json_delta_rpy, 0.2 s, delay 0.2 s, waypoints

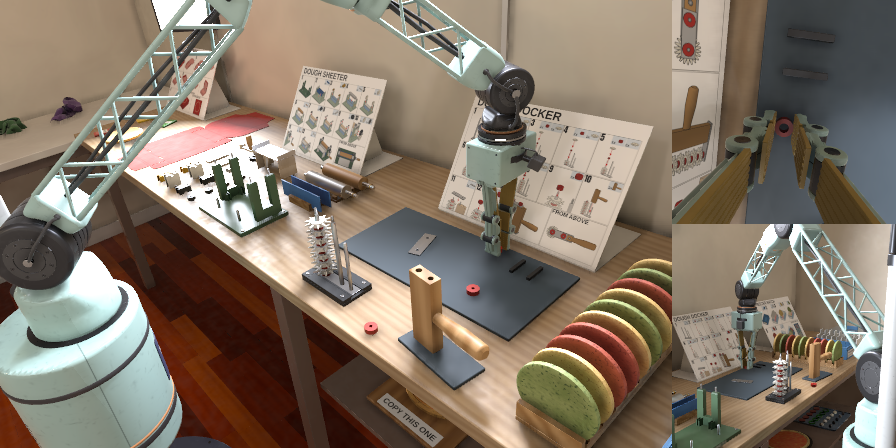R 789 -464 41, 0 0 -100, -100 1 0, 20. Camera -23 -1017 672, 50 71 -50, 76 -63 -13

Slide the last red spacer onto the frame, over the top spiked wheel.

{"arm": {"position": {"x": -61.5, "y": 51.1, "z": 60.0}, "grip": 0.07}}
